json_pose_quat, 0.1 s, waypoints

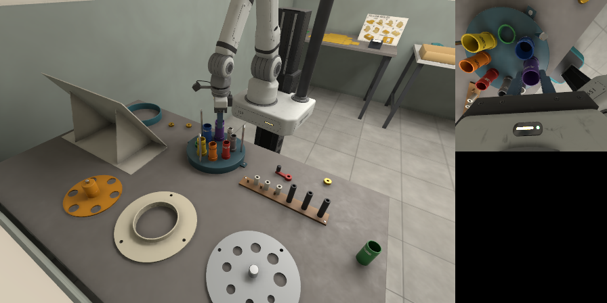R 388 -3 111, -1 0 -100, -76 -64 1, 35. Base. Camera 989 458 578, -64 -44 -63, -60 80 5
{"arm": {"position": [0.388, -0.003, 0.111], "rotation": [0.001, 0.907, -0.421, -0.004], "gripper": 0.035}, "base": [0.000, 0.000, 0.000]}

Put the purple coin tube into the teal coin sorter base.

{"arm": {"position": [0.388, -0.003, 0.103], "rotation": [0.001, 0.907, -0.421, 0.000], "gripper": 0.000}}
